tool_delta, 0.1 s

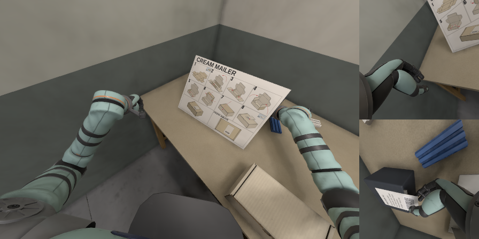R 460 478 463, 11 0 99, -12 99 1, 24, tips 13 21 105, 18 58 106, 4 58 106. L -184 390 351, 0 99 17, -2 17 -98, 17, tips 13 -25 105, 18 -54 105, 3 -54 105. Base. Head 10 44. Camera 551, -2 80 60, 100 3 0

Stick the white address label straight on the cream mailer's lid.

R500500502500500500501t500500500m500500499 L500501500500500500499t500500500i500500501m500500500 B500500500
